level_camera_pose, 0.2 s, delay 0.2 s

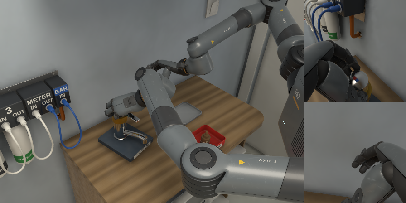R 12 608 924, -60 79 -11, -48 -25 84, 67, tips 17 5 123, 27 88 125, 6 88 125, -16 88 121. L -107 636 777, -22 81 54, 92 0 38, 40, tips 17 -18 123, 26 -75 124, 6 -74 125, -13 -40 67. Base. Camera 796, 1 61 79, 100 -2 0
R503652481440579489452475584067t500500500i500500500m500500500r500500500 L473659444478581554592500538040t500500500i500500500m500500500r500500500 B500500500

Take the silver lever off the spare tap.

R503652481440579489452475584066t500499500 L473659444478581554592500538021t501484497i499509499m500510497
